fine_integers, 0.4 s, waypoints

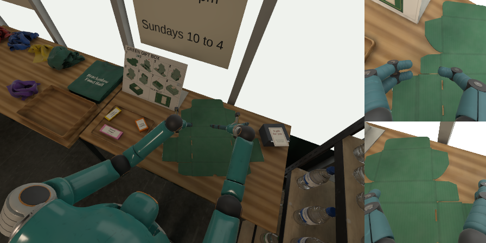R 725 -154 91, 58 33 -75, 47 -88 -2, 126, tips 0 -95 133, 12 101 130, -12 101 130. L 603 88 93, 49 14 -86, 40 -91 9, 46, tips 0 32 130, 12 -31 130, -12 -31 130. Base. Camera 135 -144 904, 51 23 -83, 44 -90 2
72500,-15444,9057,-26880,-6613,-10155,12610,0,-9513,13256,1152,10149,12983,-1152,10150,12983,60274,8760,9261,-29319,-6540,-8221,4578,0,3219,12958,1152,-3069,13027,-1152,-3070,13026,0,0,0

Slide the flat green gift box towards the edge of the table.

73667,-16224,4885,-26902,-6535,-10242,12610,0,-9503,13264,1152,10129,13034,-1152,10130,13034,60997,9006,4988,-29318,-6541,-8222,4605,0,3278,13020,1151,-3151,13032,-1152,-3152,13031,37,-23,4
